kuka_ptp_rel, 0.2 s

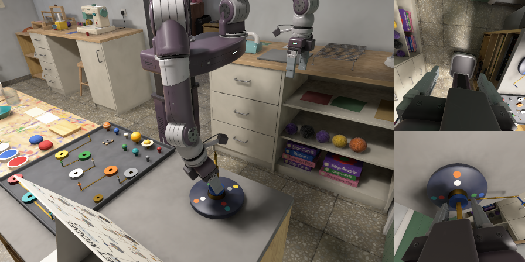R joints 42 58 30 77 40 32 27, 387 -376 71, 10 36 -93, -96 27 0, 54. L joints -12 18 21 111 0 30 12, 397 118 282, 0 0 -100, 0 -100 0, 94. Torso joints 828. Base. Camera 784 -838 621, -60 62 -51, 74 67 -6

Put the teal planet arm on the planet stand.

R: PTP_REL {A1 5.66, A2 -3.52, A3 2.94, A4 3.02, A5 5.33, A6 -2.39, A7 -1.68}
L: PTP_REL {A1 -0.08, A2 -0.01, A3 -0.01, A4 0.00, A5 -0.04, A6 0.02, A7 0.11}
